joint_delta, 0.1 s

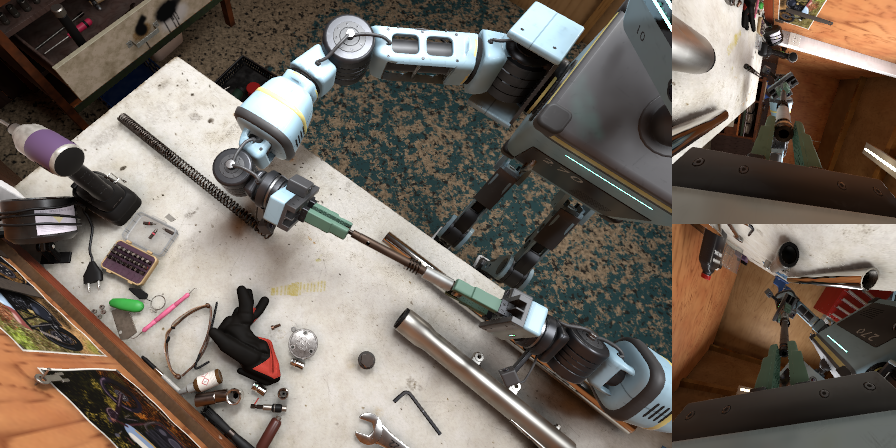R joints 129 59 -109 65 7 95 39, 539 -319 160, -17 98 -2, -73 -14 -67, 12. L joints 106 29 -80 108 -56 5 45, 502 -108 152, 17 -98 5, -1 5 100, 25. Torso joints 357. Camera 742 -214 779, -31 -18 -94, -61 79 5

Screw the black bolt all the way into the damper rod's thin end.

R537491435499532505753488 L500499501501499497500475
